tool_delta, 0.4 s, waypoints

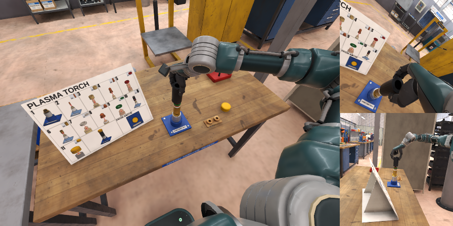R 30 407 431, 0 100 0, -40 0 92, 37, tips 15 20 124, 24 72 125, 5 71 125, -10 43 56, -22 42 51. Base. Head -24 53. Camera 659, 0 80 60, 100 0 0

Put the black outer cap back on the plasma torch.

R499500506500499500485t502522495i499489497m500490497r500500500l501499501 B500500500
